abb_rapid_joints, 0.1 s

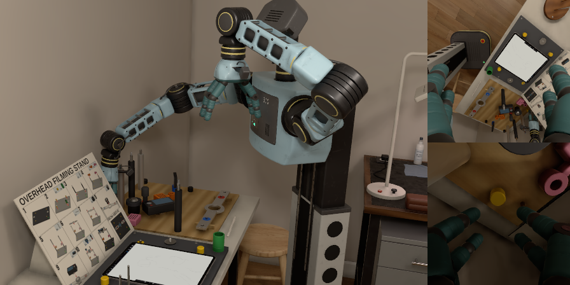R joints 72 47 -98 70 -98 57 108, 569 -324 63, 17 3 -99, -13 99 1, 41, tips 18 -29 131, 19 29 131, -19 28 131, -19 -28 131. L joints 153 61 -107 116 -46 111 59, 313 235 512, 0 0 -100, 100 0 0, 112, tips 19 66 131, 19 -66 131, -19 -66 131, -19 66 131. Torso joints 744. Base. Camera 752 1418 820, -31 -91 -29, -95 31 4
T_ROB_R: MoveAbsJ [72.3,47.4,-98.1,70.0,-97.6,56.6,108.5], vmax, fine, tool0;
T_ROB_R: g_MoveTo 41.1;
T_ROB_R: Set_thumb [18.2,-28.8,130.7];
T_ROB_R: Set_index [18.6,28.6,131.4];
T_ROB_R: Set_middle [-18.6,28.0,130.7];
T_ROB_R: Set_ring [-18.6,-28.4,130.9];
T_ROB_L: MoveAbsJ [152.8,61.1,-107.3,116.4,-45.5,110.6,59.1], vmax, fine, tool0;
T_ROB_L: g_MoveTo 111.7;
T_ROB_L: Set_thumb [18.6,66.1,131.0];
T_ROB_L: Set_index [18.6,-66.1,131.0];
T_ROB_L: Set_middle [-18.6,-66.1,131.0];
T_ROB_L: Set_ring [-18.6,66.1,131.0];
Set_torso [744.3];
Set_base [0.0,0.0,0.0];

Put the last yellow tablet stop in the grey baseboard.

T_ROB_R: MoveAbsJ [71.9,47.2,-98.2,69.7,-98.0,55.9,109.2], vmax, fine, tool0;
T_ROB_R: Set_index [18.6,28.5,131.5];
T_ROB_R: Set_middle [-18.6,28.0,130.6];
T_ROB_R: Set_ring [-18.6,-28.1,131.0];
Set_base [0.1,0.2,0.0];
